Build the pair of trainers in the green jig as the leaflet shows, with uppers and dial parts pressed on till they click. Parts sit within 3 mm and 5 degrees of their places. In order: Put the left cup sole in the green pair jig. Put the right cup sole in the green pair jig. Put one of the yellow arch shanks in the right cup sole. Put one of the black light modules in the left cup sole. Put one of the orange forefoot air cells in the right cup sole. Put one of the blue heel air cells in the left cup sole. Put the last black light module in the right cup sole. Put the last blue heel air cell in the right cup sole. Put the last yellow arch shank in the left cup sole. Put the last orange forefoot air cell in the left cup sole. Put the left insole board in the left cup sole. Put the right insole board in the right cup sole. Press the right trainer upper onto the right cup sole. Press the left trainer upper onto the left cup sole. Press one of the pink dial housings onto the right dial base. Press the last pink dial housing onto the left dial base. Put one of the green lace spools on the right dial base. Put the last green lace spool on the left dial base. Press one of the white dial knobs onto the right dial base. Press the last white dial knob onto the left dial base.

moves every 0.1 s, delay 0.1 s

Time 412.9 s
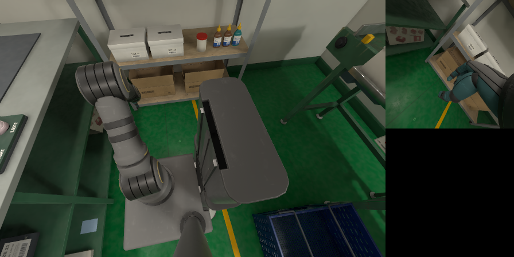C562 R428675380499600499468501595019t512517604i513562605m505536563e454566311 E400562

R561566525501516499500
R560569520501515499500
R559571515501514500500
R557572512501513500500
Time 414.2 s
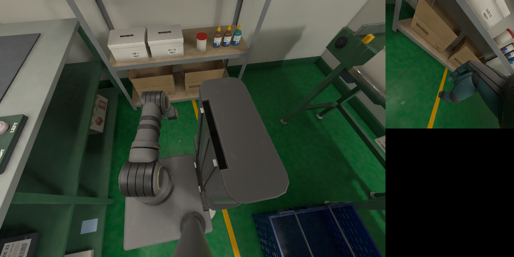C562 R470725391500600500502500600019t512517604i513562605m505536563e468608330 E400562

hold
R499499499
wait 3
R500500500
R500503500e498504500
R500506500e498507500
R499510499e499510500
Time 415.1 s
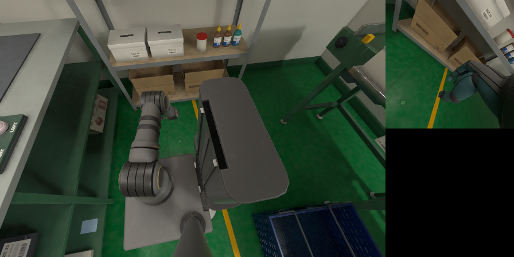C562 R470725391500600500502500600019t512517604i513562605m505536563e467608330 E400562

R499513499e499514500
R499517500e500518500
R499522500e499523500
R499524500e500525500
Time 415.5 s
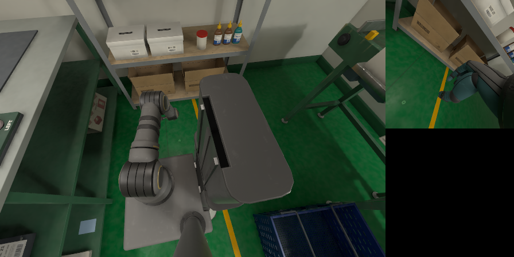C562 R470725391500600500502500600019t512517604i513562605m505536563e467607330 E400562

R500528499e500528500
R500531500e501531500
R500528500e500529500
R499526500e500527500
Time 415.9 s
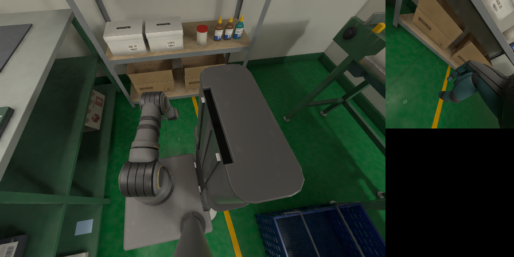C562 R470727391500600500502500600019t512517604i513562605m505536563e467610330 E400562

R499526499e500526500
R499524500e500525500
R500524500e500524500
R500522500e500523500
